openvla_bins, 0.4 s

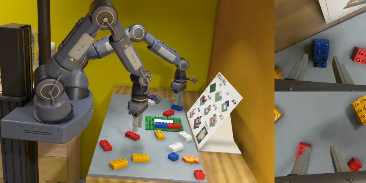R 0 153 1333, -7 95 32, -37 27 -89, 39. L 234 59 1789, -7 95 32, -52 24 -82, 48. Base. Camera 666, 7 -95 -32

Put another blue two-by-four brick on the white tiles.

128 128 128 128 128 128 90 128 128 127 128 128 128 110 128 128 128
